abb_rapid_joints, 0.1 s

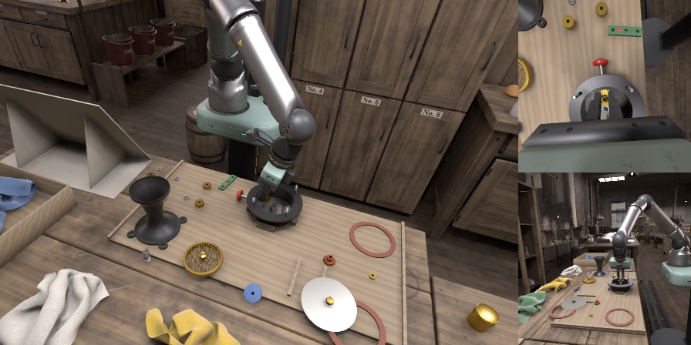R joints -17 42 34 100 -37 62 -20, 439 294 69, 0 -26 -97, -100 2 0, 12. Torso joints 538. Camera 1011 462 610, -74 -24 -62, -36 93 6
MoveAbsJ [-16.6,41.7,33.9,99.7,-37.1,61.8,-20.2], vmax, fine, tool0;
g_MoveTo 12.2;
Set_torso [538.4];

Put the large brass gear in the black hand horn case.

MoveAbsJ [-16.7,42.0,33.8,99.6,-37.2,61.7,-20.2], vmax, fine, tool0;
g_MoveTo 0.0;
